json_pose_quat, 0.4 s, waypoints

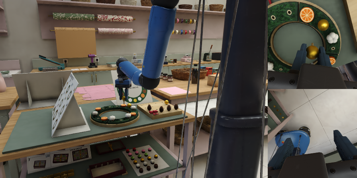R 554 -414 211, 0 0 -100, 0 -100 0, 94. L 470 375 125, -1 -1 -100, -36 -93 1, 28. Base. Camera -683 404 466, 97 -8 -24, -9 -100 -1
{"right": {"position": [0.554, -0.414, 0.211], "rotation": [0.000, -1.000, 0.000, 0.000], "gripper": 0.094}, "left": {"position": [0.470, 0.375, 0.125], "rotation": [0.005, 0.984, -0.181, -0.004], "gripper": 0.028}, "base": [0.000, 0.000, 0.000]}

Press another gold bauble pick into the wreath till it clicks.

{"right": {"position": [0.554, -0.414, 0.210]}, "left": {"position": [0.448, 0.525, 0.120], "rotation": [-0.001, 0.983, -0.184, -0.001], "gripper": 0.000}}
